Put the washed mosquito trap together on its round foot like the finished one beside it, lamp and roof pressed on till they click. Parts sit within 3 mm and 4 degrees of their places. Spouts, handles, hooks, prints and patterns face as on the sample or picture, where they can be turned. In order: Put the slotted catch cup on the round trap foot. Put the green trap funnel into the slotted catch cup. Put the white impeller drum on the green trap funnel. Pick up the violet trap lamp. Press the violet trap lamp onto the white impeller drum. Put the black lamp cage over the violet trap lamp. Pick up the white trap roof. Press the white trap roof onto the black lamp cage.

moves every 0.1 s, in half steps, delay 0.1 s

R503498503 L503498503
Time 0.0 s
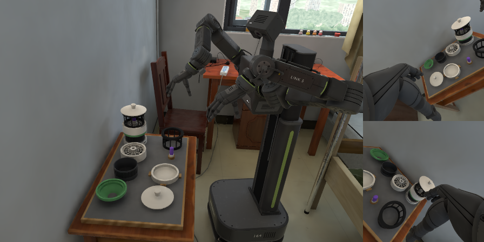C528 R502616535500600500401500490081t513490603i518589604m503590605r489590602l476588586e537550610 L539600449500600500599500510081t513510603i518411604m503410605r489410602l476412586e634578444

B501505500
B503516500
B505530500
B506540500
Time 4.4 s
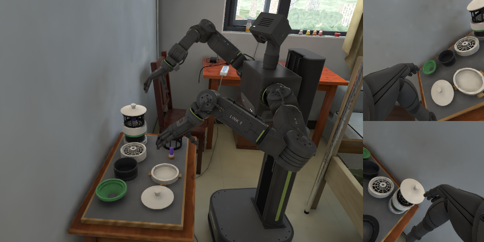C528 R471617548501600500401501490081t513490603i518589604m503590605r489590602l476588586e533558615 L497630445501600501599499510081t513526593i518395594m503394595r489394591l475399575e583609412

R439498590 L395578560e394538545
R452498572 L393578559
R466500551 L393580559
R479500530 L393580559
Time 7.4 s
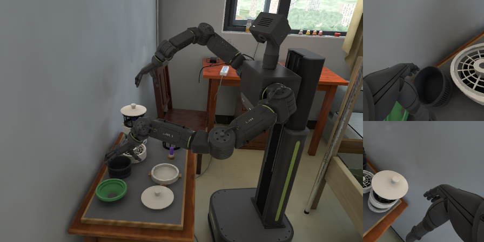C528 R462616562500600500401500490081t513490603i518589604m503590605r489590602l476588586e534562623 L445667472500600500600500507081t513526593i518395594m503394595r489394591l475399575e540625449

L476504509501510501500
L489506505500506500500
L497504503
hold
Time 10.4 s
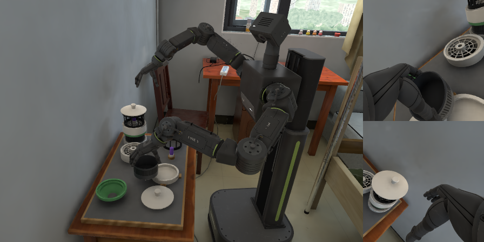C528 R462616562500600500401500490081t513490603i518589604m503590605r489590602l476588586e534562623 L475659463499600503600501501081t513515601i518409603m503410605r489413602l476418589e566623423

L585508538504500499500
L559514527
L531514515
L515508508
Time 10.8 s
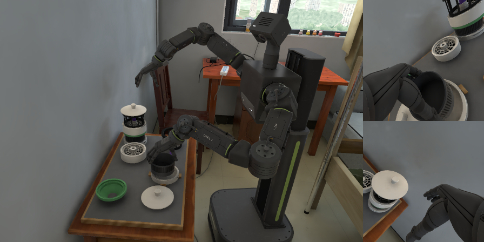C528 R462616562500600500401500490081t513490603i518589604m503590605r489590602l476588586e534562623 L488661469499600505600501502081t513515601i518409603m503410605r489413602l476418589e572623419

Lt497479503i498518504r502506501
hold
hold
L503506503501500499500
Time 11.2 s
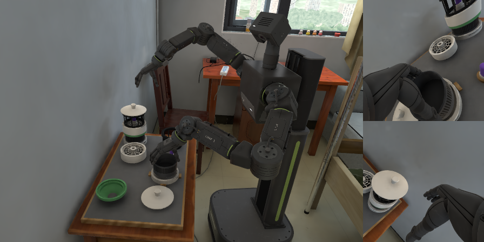C528 R462616562500600500401500490081t513490603i518589604m503590605r489590602l476588586e534562623 L489662469499600505600501502081t513514602i518408603m503409605r489412602l476418589e572623419

L503512503
L501524501
L501530501
L501528501t496482502m501512501r501508502
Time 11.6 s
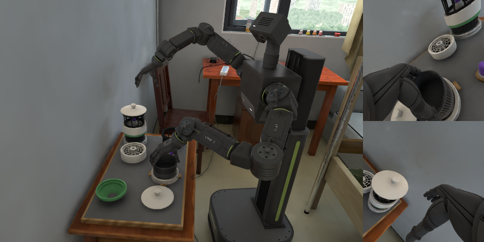C528 R462616562500600500401500490081t513490603i518589604m503590605r489590602l476588586e534562623 L489664469500600506600500502081t513513602i518408603m503408605r489412602l476418589e572624420

L501518501
hold
L500508503
hold
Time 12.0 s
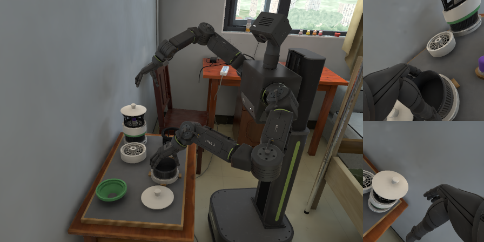C528 R462616562500600500401500490081t513490603i518589604m503590605r489590602l476588586e534562623 L489667469500600506600500502081t513513602i518407603m503408605r489412602l476418589e572625420

hold
L501498501501500501500t498488502i498515504m501509501r502506502
L501498501t499496501i499505502m500503501r501502501
Lt500501500i500499500m500499500r500499500
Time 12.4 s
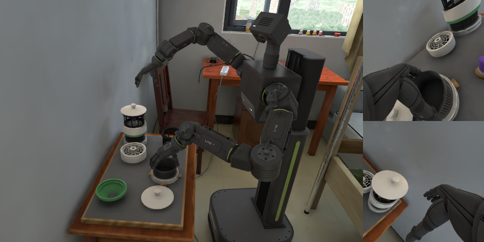C528 R462616562500600500401500490081t513490603i518589604m503590605r489590602l476588586e534562623 L489667469500600506600500502081t513514602i518407603m503408605r489411602l476418589e572625420

L501496501i500499499m500499499l500498499
L501486501t500501500i500499499m500498499r500498500l500497498
L499478499t500501500i500498498m500497498r500497499l500497498
L483474488t500504498i500495496m500495496r500494497l500493496
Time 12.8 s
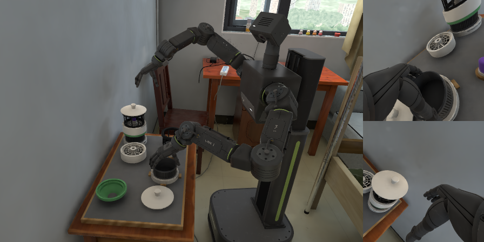C528 R462616562500600500401500490081t513490603i518589604m503590605r489590602l476588586e534562623 L489666470500600506600500502081t513516601i518405601m503405604r489409602l476415587e572625420

L464476476497500500500t500508495i500490493m500491493r500490493l500488492
L438484460t502512492i500486490m500488491r500487491l498483486
L420494446497500500500t497512489i500489491m500488490r500487491
L404500436497500500500t500508493r500490493l499493493
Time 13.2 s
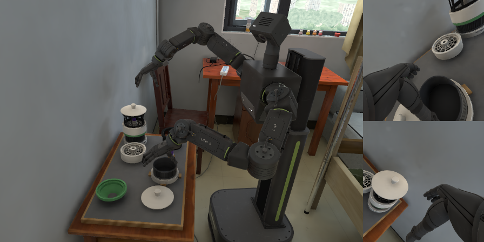C528 R462616562500600500401500490081t513490603i518589604m503590605r489590602l476588586e534562623 L481663464500600505600500502081t513528594i518392592m503393594r489396593l475399575e568624421

L396502430496500501500t499504495m500496497r500493495l499496495e439496535
L391504427496500501500
L389504426496500501500
L388506424496500501500
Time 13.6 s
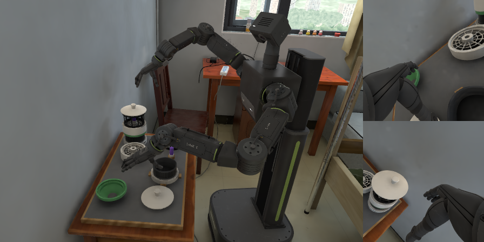C528 R462616562500600500401500490081t513490603i518589604m503590605r489590602l476588586e534562623 L464664453501600504600499501081t513531589i518390589m503389591r489389588l474396571e558624428

L389510426494500503500
L398518432
L411528441494498503500
L439538458
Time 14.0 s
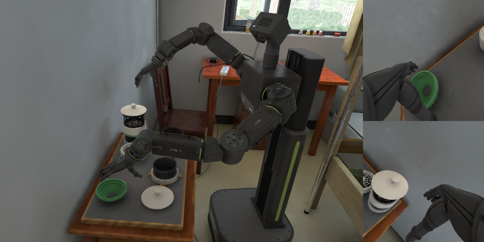C528 R462616562500600500401500490081t513490603i518589604m503590605r489590602l476588586e534562623 L446667441501600503600499501081t512531589i518390589m503389591r489389588l474396571e544622440

L464540476494498503500
L485530490
L496516496496500501500
L501506499
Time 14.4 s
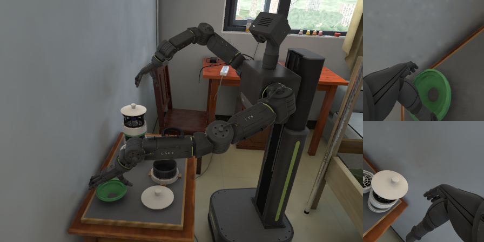C528 R462616562500600500401500490081t513490603i518589604m503590605r489590602l476588586e534562623 L441672438500600501600500502081t512531589i518390589m503389591r489389588l474396571e538621449

hold
hold
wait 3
L506496503
hold
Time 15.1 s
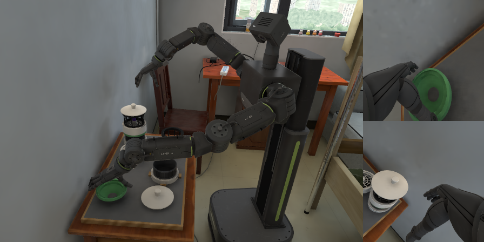C528 R462616562500600500401500490081t513490603i518589604m503590605r489590602l476588586e534562623 L441672438500600500600500501081t512531589i518390589m503389591r489389588l474396571e538621450

hold
hold
hold
L506508503t500495505i499505505m500506505r500507505l502505506
L506518503t500490509i499511509m500512509r500512509l502510510
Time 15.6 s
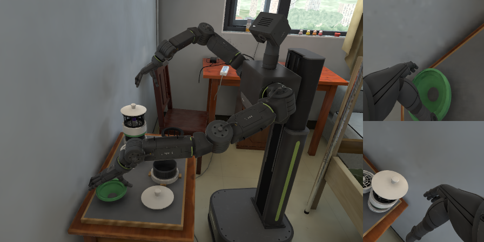C528 R462616562500600500401500490081t513490603i518589604m503590605r489590602l476588586e534562623 L441672438500600500600500501081t512531589i518390589m503390591r489389588l474396571e538621450

L506518503t500489509i500511509m500512509r500513509l502511510
Lt500491505i500512508m500513508r500512508l501511509
L504504502t500497502i500504503m500503502r500505503l500502502
Lt500499499i500502500m500500498
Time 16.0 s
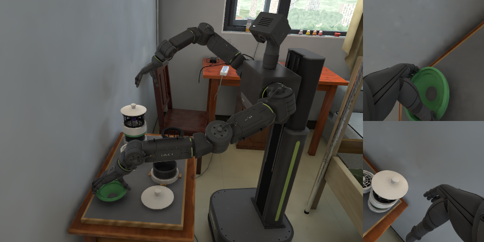C528 R462616562500600500401500490081t513490603i518589604m503590605r489590602l476588586e534562623 L441674438500600500600500501081t513525596i518399598m503400601r489403599l476408583e538621451

Lt500497501i500502500
Lt500491504i500508504m500505502r501501500l500502501
Lt499490505m500506504l501504503
L504498502i500510505m500507504
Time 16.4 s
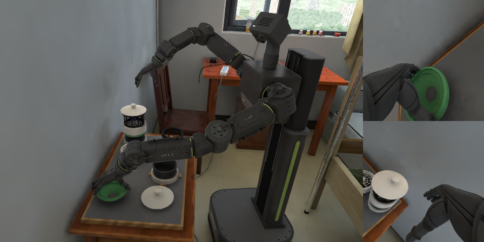C528 R462616562500600500401500490081t513490603i518589604m503590605r489590602l476588586e534562623 L441675438500600500600500501081t514522597i518399597m503400599r489403598l476408583e538622451

L504492502t498492504r500502501
L506482503t499491504i499512505m500507502r500503501
L514468506500502500500t499490504
L528456515501502501500t499489504m501507502r501503501
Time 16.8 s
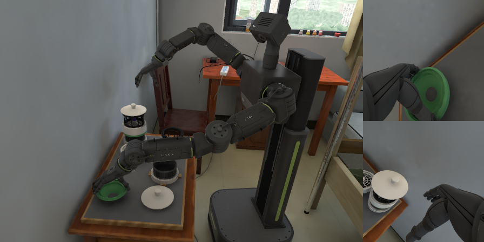C528 R461617562500600500401500490081t513490603i518589604m503590605r489590602l476588586e534562623 L441674438500600500600500501081t513521598i518400598m503400601r489403598l477411585e539622449

L547448527503504500500t498488504i500512505m501508502
L565448540503504500500t498487504i500513505r501503501e562502420
L583450554503504500500
L598452564503504500500
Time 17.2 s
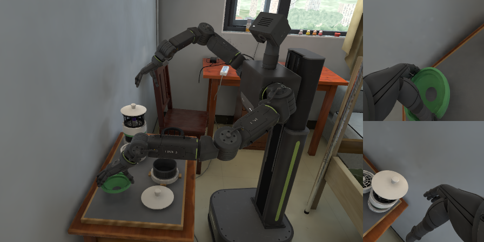C528 R462616562500600500401500490081t513490603i518589604m503590605r489590602l476588586e534562623 L448666443499600501600501500081t514520598i518400598m504400600r489403598l477411585e548622436

L608454571504504499500
L612454573504504499500t497489504r501504502
L614458574503506497500
L614460574503506497500
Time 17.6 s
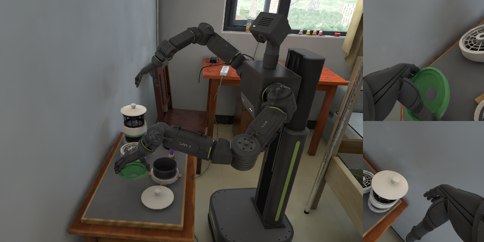C528 R462616562500600500401500490081t513490603i518589604m503590605r489590602l476588586e534562623 L464659453499600502600501498081t513520598i518400598m504400600r490403598l477411585e560622425

L614472574r501506502
L608486571504504499500
L594508562504504499500e539494477
L573528549504506499500e532502484
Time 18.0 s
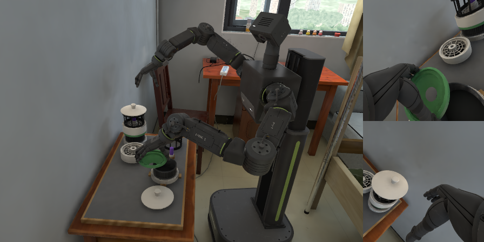C528 R462616562500600500401500490081t513490603i518589604m503590605r489590602l476588586e534562623 L482655465499600503600501495081t513520598i518400598m504400600r490404599l477411585e569621420

L549540531
L528542518503504497500
L514530509
hold
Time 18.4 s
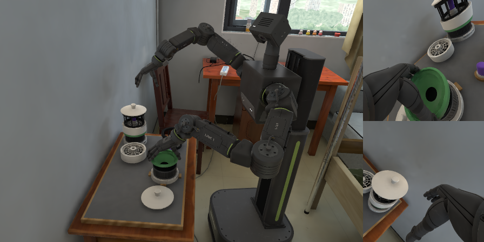C528 R462616562500600500401500490081t513490603i518589604m503590605r489590602l476588586e534562623 L489661470500600504600500493081t513520598i518400598m504400600r490404599l477411585e572622419

hold
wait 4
L500498500
hold
hold
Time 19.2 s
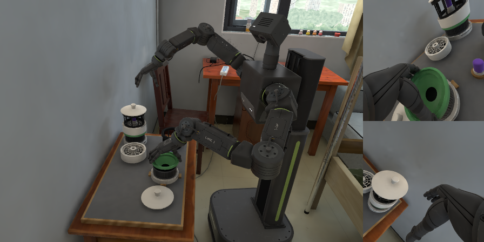C528 R462616562500600500401500490081t513490603i518589604m503590605r489590602l476588586e534562623 L489663470501600505600500493081t513520598i518400598m504400600r490404599l477411585e572622419

Lt498489504i499513505m500507502r500507502
L501500501
hold
hold
L501504501497500503500
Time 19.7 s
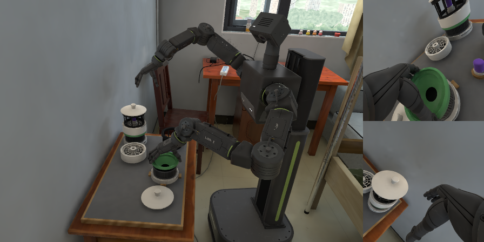C528 R462616562500600500401500490081t513490603i518589604m503590605r489590602l476588586e534562623 L489663470501600505600500493081t513521598i518400598m503400601r489404599l477411585e572623419

L501510501496500504500
L501516501
L501518501
L501514499
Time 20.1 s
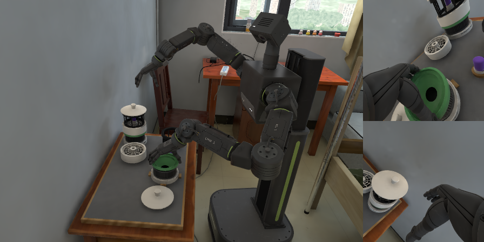C528 R462616562500600500401500490081t513490603i518589604m503590605r489590602l476588586e534562623 L489665470499600503600501493081t513521598i518400598m503400601r489404599l477411585e572623419

L503510500
hold
L501502501
Lt496489503m500506501r502506502
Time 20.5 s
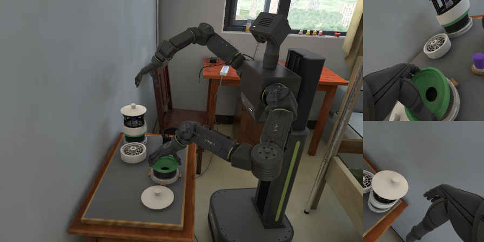C528 R462616562500600500401500490081t513490603i518589604m503590605r489590602l476588586e534562623 L489666470499600503600501493081t513520598i518400598m503400600r489404599l477411585e572624419

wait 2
L501498501t496495502i499506503m500503501r501504501
L503496500t500501500i500500501m500501501r500501500
Lt500502499i500500499m500499500r499500500l500499499
L503494500t499502499i500500499m500499499r500499499l500498499
L501488501t501503498i500499499m500498498r500498499l500497497
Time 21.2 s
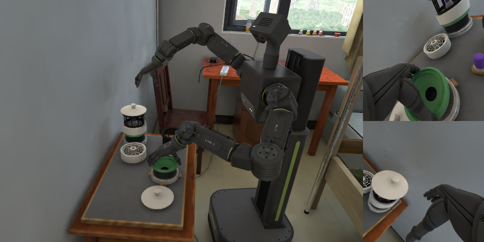C528 R462616562500600500401500490081t513490603i518589604m503590605r489590602l476588586e534562623 L489666470499600503600501493081t514522598i518398597m503398600r489402598l477411585e572624419

L498478504t498503498i500498499m500498498r500498498l500495496
L484472515t499507493i500493493m500493493r500491493l499490492
L468472530t500507494i500494494m500493493r500489492l498487489
L446478548t501505495i500496496
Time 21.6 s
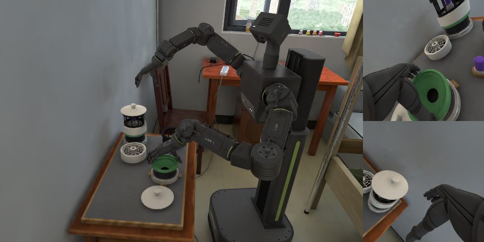C528 R462616562500600500401500490081t513490603i518589604m503590605r489590602l476588586e534562623 L488663471499600503600501493081t512528593i518394593m503394595r489397593l477405580e570624420

L427484563497500500500
L414488575t500500499l499496496
L405490583497500500500l499497496
L401492587497500500500
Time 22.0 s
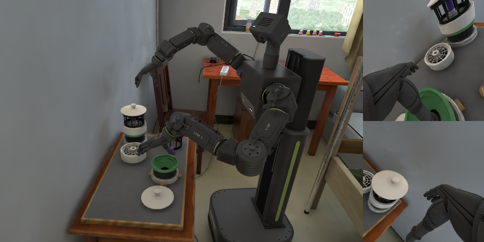C528 R461616562500600500401500490081t513490603i518589604m503590605r489590602l476588586e534562623 L476661480499600502600501493081t513531590i518391590m503390591r489390589l475397573e556626431

L399492589
L404492585l500499499e413488603
L413494576499500501500
L430494563
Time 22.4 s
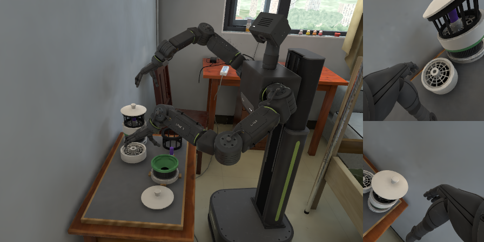C528 R461616562500600500401500490081t513490603i518589604m503590605r489590602l476588586e534562623 L460660494501600501600500493081t513530590i518391590m503390591r489390589l474395570e541625447

L448496546497500503500
L469496529
hold
hold
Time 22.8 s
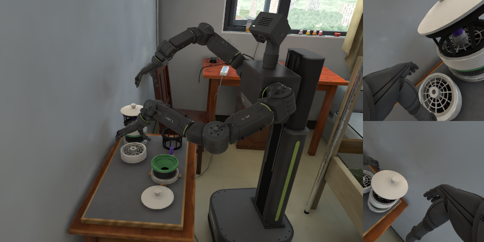C528 R462617562500600500401500490081t513490603i518589604m503590605r489590602l476588586e534562623 L452660501500600500600500493081t513530590i518391590m503390591r489390589l474395570e536624455

hold
hold
L501504499t500497503i500502502m500503502r500503503l501502503
L501508499t500492507i500508506m500508507r500509507l502506507
L501512499t500489509i500511509m500512509r500513509l502510510
